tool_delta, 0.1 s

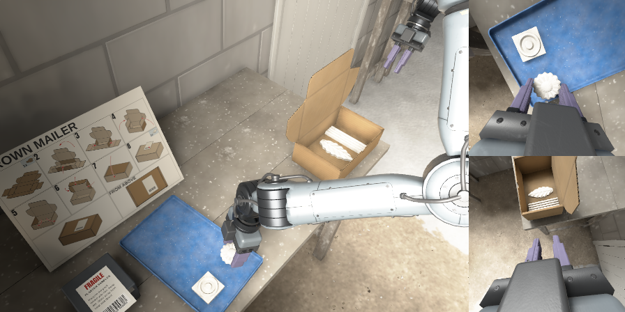R 522 642 982, -39 83 -39, -71 0 71, 26. L 18 794 413, -20 98 -6, -29 0 96, 54. Base. Camera 1630, 2 74 67, 100 -3 0

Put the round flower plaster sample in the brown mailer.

L500501493500500500494 B500500500
